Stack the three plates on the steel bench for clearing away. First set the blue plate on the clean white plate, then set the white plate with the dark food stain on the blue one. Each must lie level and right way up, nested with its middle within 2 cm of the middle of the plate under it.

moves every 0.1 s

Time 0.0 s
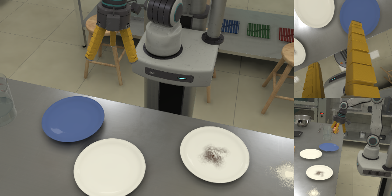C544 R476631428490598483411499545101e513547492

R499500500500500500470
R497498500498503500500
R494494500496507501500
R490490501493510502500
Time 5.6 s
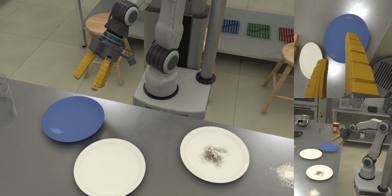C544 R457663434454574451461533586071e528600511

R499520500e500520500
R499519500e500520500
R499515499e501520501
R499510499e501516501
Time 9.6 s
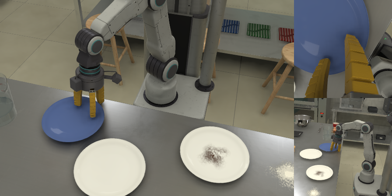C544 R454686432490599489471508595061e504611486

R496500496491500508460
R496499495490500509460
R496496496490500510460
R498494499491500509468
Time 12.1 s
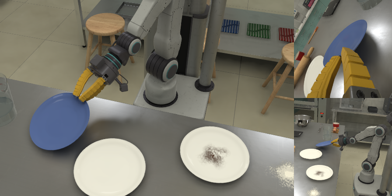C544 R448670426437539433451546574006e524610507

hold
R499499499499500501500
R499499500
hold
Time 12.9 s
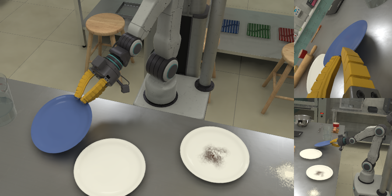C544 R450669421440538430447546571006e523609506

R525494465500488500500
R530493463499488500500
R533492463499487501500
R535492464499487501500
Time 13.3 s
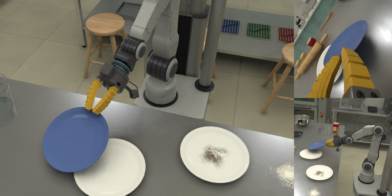C544 R462666406453539420435546560006e520609504

R536494466499488500500
R533500473500489499500
R527506481501492499500
R520514488503494499500
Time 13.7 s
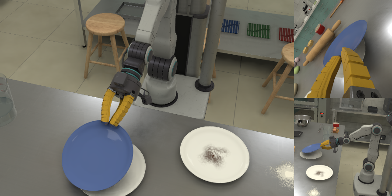C544 R476666394467541415427546550006e517609500

R514520493505496499500
R510521496506497498500
R508519497507498497500
R505513498509499497500
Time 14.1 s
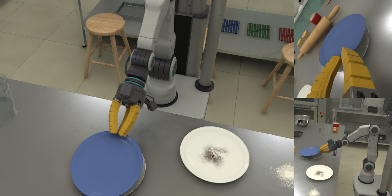C544 R481675392472549418426543551005e515609495

R502507498509499497500
R500503499505500498500
hold
hold
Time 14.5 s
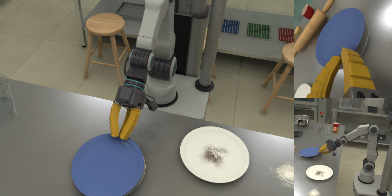C544 R481677392474557422426541554005e515609494

R499502498508500497540
R499503498516500495540
R499502498517500494540
R499502498514500495540
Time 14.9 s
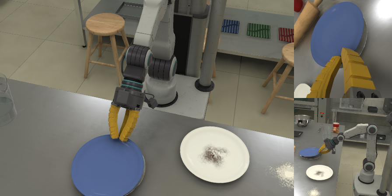C544 R481678391478571433429535561004e514609490

R499502498509500497540
R499500500503500499540
R499499500500500500533
hold
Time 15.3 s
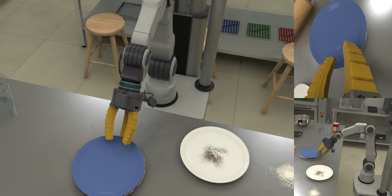C544 R481678391480576439430532563040e513609488

hold
hold
hold
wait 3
R500500501
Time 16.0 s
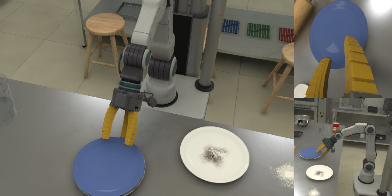C544 R481678391480576439430532563058e513609488

hold
hold
hold
R505494504500499500512
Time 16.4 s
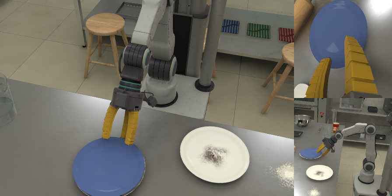C544 R481678391480577439430532563058e513609488

R512487507500498500500
R525483506501494499500
R538484501503490499500
R548492498504487499500
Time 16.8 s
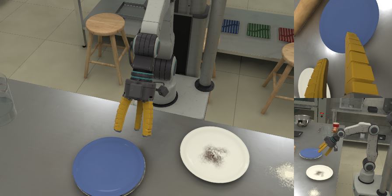C544 R494671393487578439423531556071e515609494

R554500498504486499500
R557503500505485499500
R557503503505485499500
R555504506506485500500
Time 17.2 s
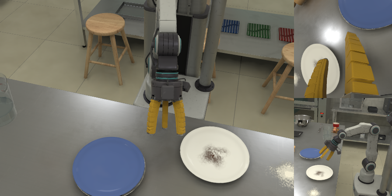C544 R517672394500582443413528540071e516609494

R551506509508486500500
R544508509512488500500
R537510509515490501500
R533511510517491502500
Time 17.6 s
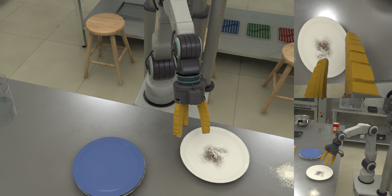C544 R534675398507592461406520529071e518609488

R531510510517492503500
R526509509514493503500
R520507508510494502500
R511503505506497501500
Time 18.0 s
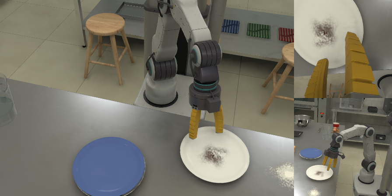C544 R544679402506598479403511523071e522611478

hold
hold
R500500500
R500501500501500500500
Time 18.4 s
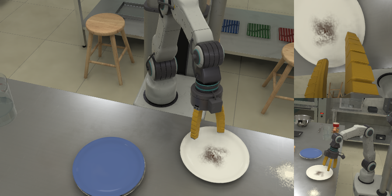C544 R545679402506598480403510523071e522612477

R499504499505500501500
R499508498508500502500
R499512498507500502500
R499515499505500501500
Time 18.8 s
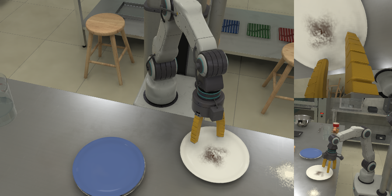C544 R545683401503599490403505524071e524613471

R499514500
R499512500
R499506500
R499503500
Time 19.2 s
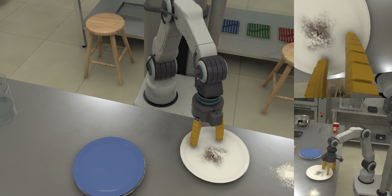C544 R545686401503600491403505524071e525614470

hold
hold
R499502499500500500490
R499501499499500500490
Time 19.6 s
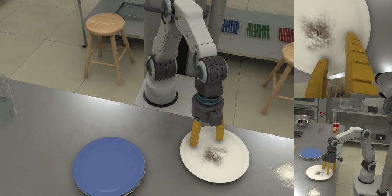C544 R545686401502600491403505524071e525614470

R499500499497500499490
R499500499494500498500
R499500499492500498500
R500499497491500497460
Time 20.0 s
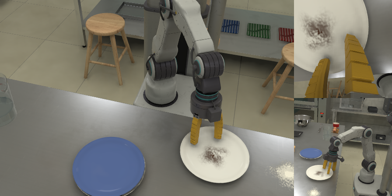C544 R545686402505599484403508523063e524613474

R500499495489500497460
R500499495488500496460
R500497496486500496460
R500495498488500496460
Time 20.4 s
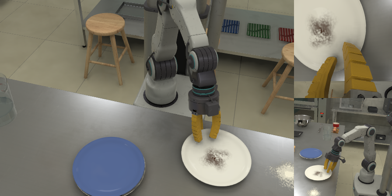C544 R545685401510594466404518521026e521611482

hold
R499498500
hold
R499500500500500500500
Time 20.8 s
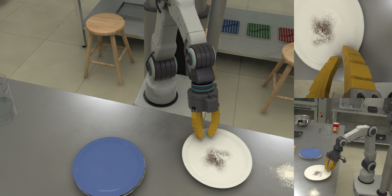C544 R545683401511592463404519520014e520610485

R499501499500500500500
R498500499498500499500
R498497499493500498500
R499495499488500497500
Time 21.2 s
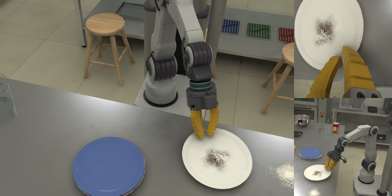C544 R545682400513588454405524518010e519609488

R499493499485500496500
R500493499484500495500
R500493499484500495500
R499493499484500495500
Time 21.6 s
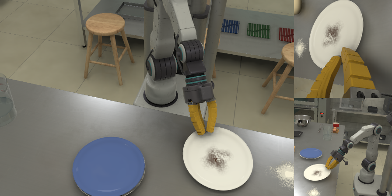C544 R545680400519572433407534510006e517609498

R499493499483500495500
R499493499482500494500
R499492499482500494500
R499488499483500495500
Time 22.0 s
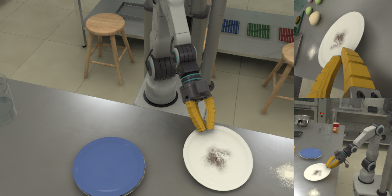C544 R545677400524551417410543500005e515609503

R499477499485500496500
R499470499489500496500
R499479499494500498500
R499493499497500499500
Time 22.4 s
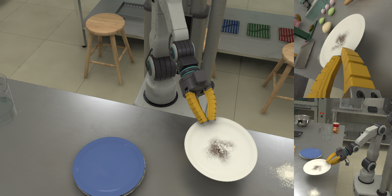C544 R545668399525539412411546495005e514609508

hold
R499499500
R497499499
R486499494499504500500
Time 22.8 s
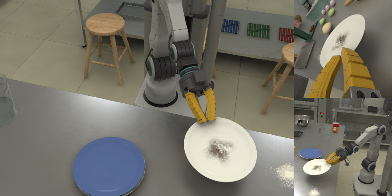C544 R544668399525539411411546496005e514609507

R473500489499508499500
R461500486498511499500
R453500485498513500500
R448500486499514500500
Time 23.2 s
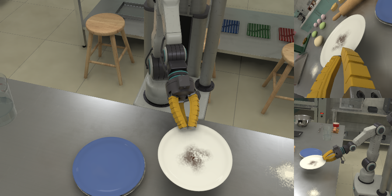C544 R527668393509538408412546510005e516609505

R446500488499514500500
R445500491499514500500
R444500494499514500500
R443500498499515500500
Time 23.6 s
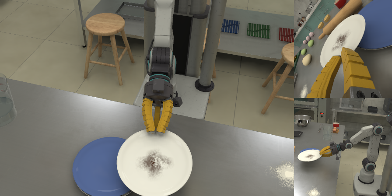C544 R504669390490538408416546529005e517609501

R444501500500514500500
R449503503501513499500
R457507505503511499500
R468512506507508498500
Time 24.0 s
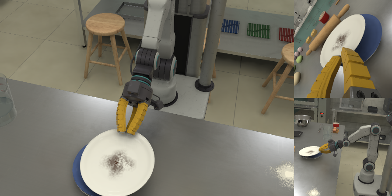C544 R485671391475543413423546545005e516609498

R479513505510505497500
R489510503511502497500
R494507501510501497500
R497503500
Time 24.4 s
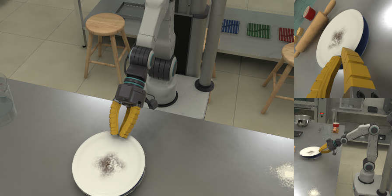C544 R481675392474556422427542554005e515609495

hold
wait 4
R498500499
hold
hold
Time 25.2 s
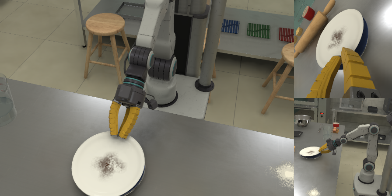C544 R481675392474557422427541554005e515609495

R499501500501500499540
R499502499509500498540
R498503498515500496540
R498502498516500495540
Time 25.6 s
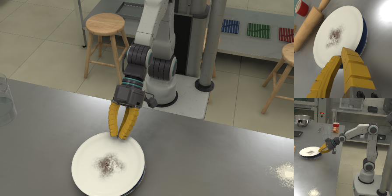C544 R481676392476566429428537559010e514609492

R499502498514500495540
R499501499509500497538
hold
hold
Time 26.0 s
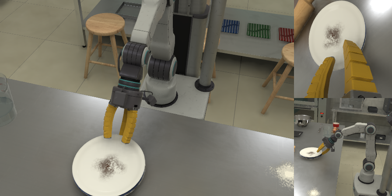C544 R480676391479577439430532564045e513609488

hold
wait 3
R500500500
hold
hold
